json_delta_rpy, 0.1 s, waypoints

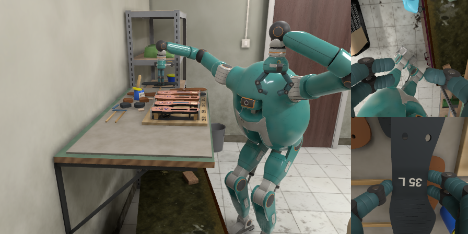R 280 -616 93, 1 0 -100, 64 77 1, 43, tips 0 -30 144, 12 30 146, -12 30 146. L 367 273 199, 0 0 -100, 65 -76 0, 35, tips 0 27 130, 12 -26 131, -12 -26 131. Base. Camera 1284 868 466, -57 -76 -33, -80 60 -1

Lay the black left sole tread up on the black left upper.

{"right": {"position": {"x": 17.6, "y": 76.0, "z": 16.8}, "rotation": {"roll": 0.9, "pitch": 0.4, "yaw": -1.6}, "grip": 0.23, "thumb": {"thumb_x": 0.0, "thumb_y": 24.6, "thumb_z": -8.4}, "index": {"index_x": 0.0, "index_y": -20.1, "index_z": -5.7}, "middle": {"middle_x": 0.0, "middle_y": -20.7, "middle_z": -5.9}}, "left": {"position": {"x": 0.0, "y": -0.1, "z": 0.1}, "rotation": {"roll": 0.6, "pitch": -0.2, "yaw": 0.7}, "grip": 0.27, "thumb": {"thumb_x": 0.0, "thumb_y": -0.4, "thumb_z": -0.1}, "index": {"index_x": 0.0, "index_y": 0.7, "index_z": -0.1}, "middle": {"middle_x": 0.0, "middle_y": 0.5, "middle_z": -0.1}}, "base": {"forward": 0.0, "left": 0.1, "turn_left": 0.0}}
